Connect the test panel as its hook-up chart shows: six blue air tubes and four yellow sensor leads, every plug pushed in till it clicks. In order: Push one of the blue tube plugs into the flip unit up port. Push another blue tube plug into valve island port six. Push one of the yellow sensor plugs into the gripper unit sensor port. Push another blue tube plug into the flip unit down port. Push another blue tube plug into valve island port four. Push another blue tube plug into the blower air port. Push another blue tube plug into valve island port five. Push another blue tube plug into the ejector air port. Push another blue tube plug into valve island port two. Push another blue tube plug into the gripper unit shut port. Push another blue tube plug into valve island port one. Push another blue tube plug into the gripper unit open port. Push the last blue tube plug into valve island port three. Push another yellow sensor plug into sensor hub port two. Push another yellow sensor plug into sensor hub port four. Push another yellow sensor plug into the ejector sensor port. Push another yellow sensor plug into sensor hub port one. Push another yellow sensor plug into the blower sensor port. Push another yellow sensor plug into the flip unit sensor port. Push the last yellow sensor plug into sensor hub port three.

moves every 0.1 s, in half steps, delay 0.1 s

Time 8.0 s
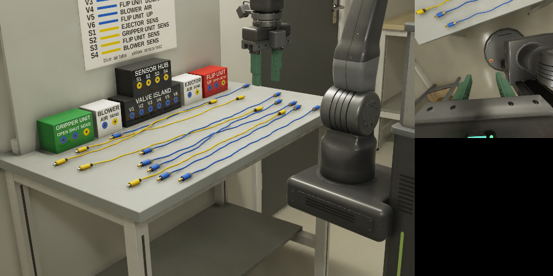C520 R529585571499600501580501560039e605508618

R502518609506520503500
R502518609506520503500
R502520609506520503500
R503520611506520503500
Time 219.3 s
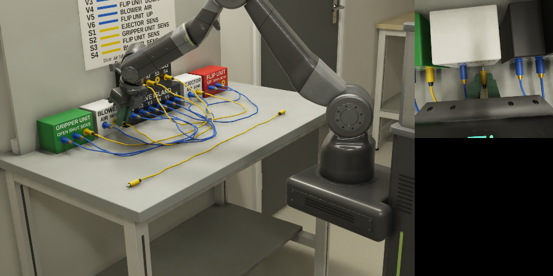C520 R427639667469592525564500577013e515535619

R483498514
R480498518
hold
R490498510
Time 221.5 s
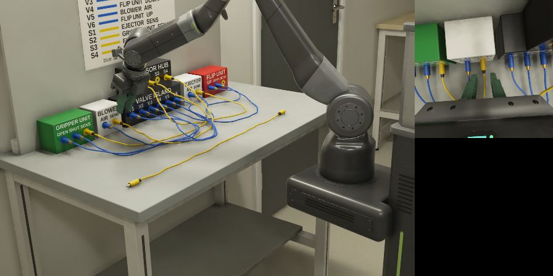C520 R432625664469592526566501575026e524527615

R574426488500526500500
R586438497499530498500
R594452509499530498500
R600468522500530500500
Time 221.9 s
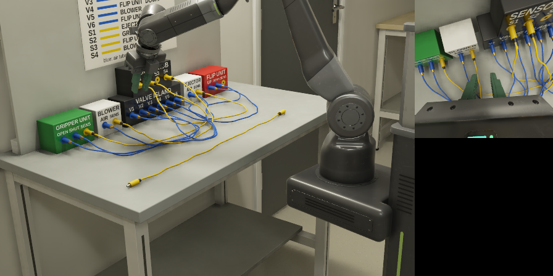C520 R447610661475592531579501562026e539517610

R602484530500532500500
R602494534502532499500
R601498537501532497500
R602498539499532498500
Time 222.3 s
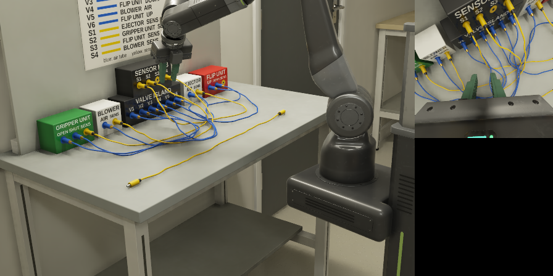C520 R468606666483591536591501542026e553511610

R601498540500530500500
R600500538500530500500
R601500537502532499500
R601500537502532499500
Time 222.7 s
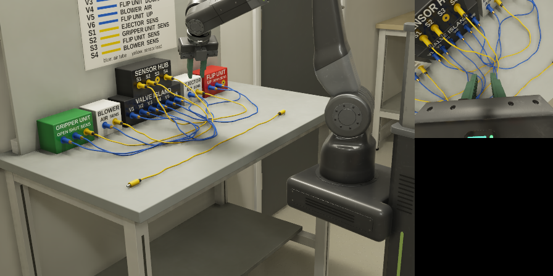C520 R489605675491592539598501520026e563508610

R600498538500530500500
R600498538499530498500
R600500538501532497500
R599500536502532499500
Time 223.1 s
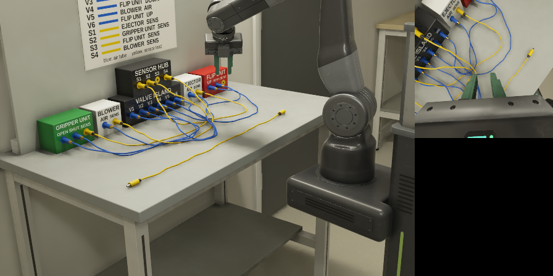C520 R511606683501592540600501497026e572507609

R599500536500530500500
R600500538500530500500
R600504538502532499500
R596518535501532497500
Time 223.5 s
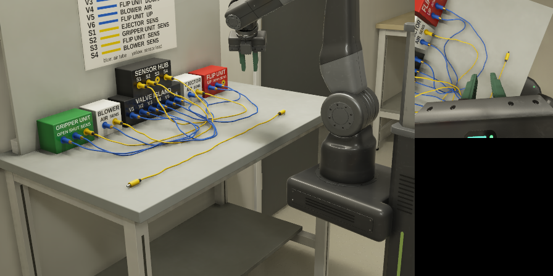C520 R532606691509592539597501475026e577506608

R590536534501530497500
R575556531502530499500
R559576524502528499500
R538590515501524497500
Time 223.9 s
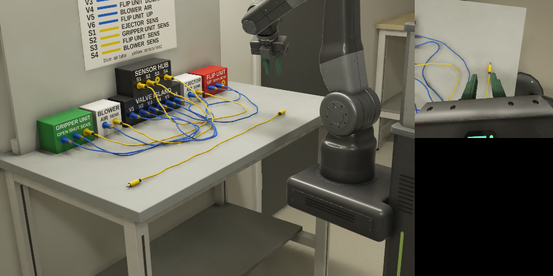C520 R551613698518592536588501453026e577507613

R520594507500516500500
R508582502500510500500
R504558500
R499534498
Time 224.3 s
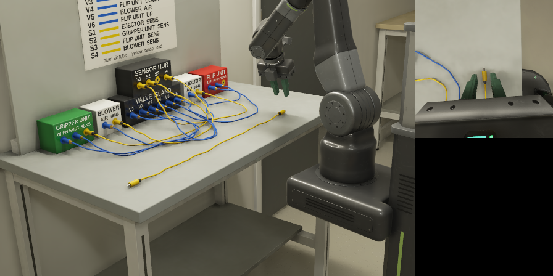C520 R557632701524592533581500441026e568510626

hold
hold
hold
hold
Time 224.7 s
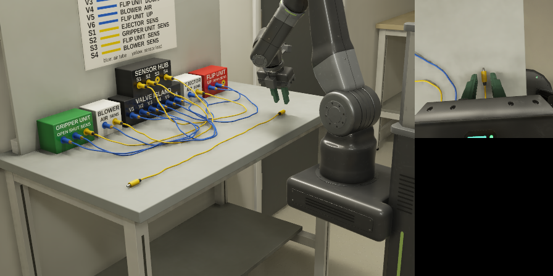C520 R557637701524591533581500441026e565512629

R500500500
hold
R499500498
R499500498
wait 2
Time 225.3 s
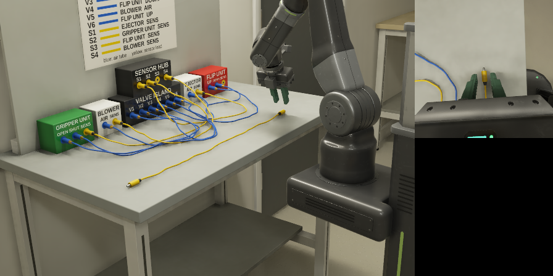C520 R556637701524591533581500441026e565512630

R500516500
R500534500
R502542499
R501536497
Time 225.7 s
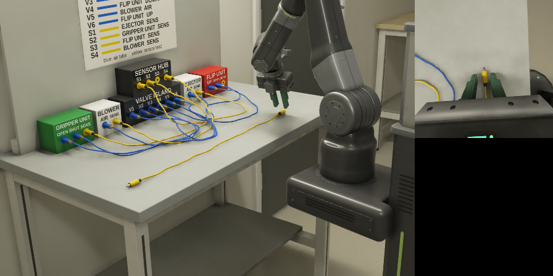C520 R556642701524591533581500441026e563513633

R501524497
R502512499
R502506499
hold
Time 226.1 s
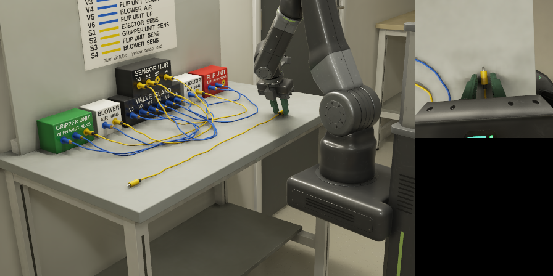C520 R556646701524591533581500441026e560515637

hold
R501498497500500500474
hold
R500500500
R500500500
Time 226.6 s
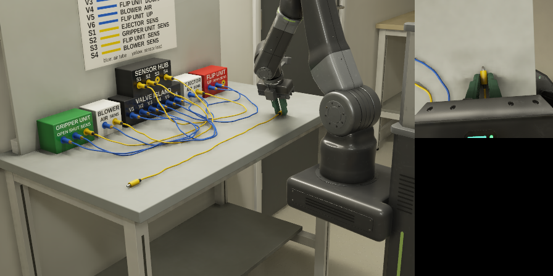C520 R556646701524591533581500441013e560515637

R500496500
R501478502
R498456505
R493432516500490500500
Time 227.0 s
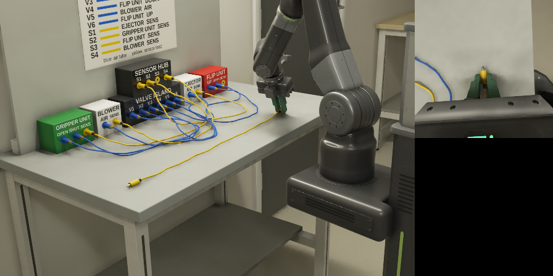C520 R556643701524591533581500441013e561515636

R487420530500480500500
R485432543500470500500
R482452549500464500500
R479468556502462499500
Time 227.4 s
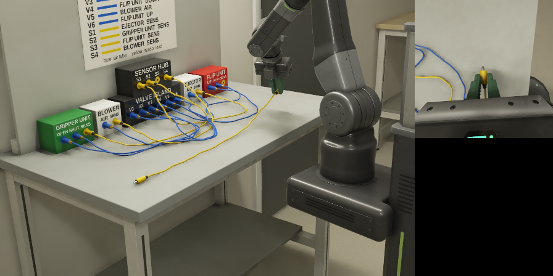C520 R554629708518592536590500456013e567511628

R476476559502462499500
R476486564500462500500
R476492564501462502500
R476496564501462502500
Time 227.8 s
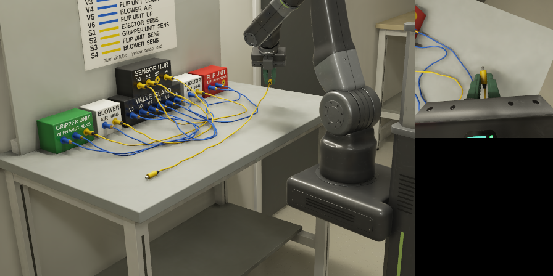C520 R548625722507592540599500483013e568512631

R474496563502460499500
R474498563502460499500
R475500562500462500500
R476500564500462500500
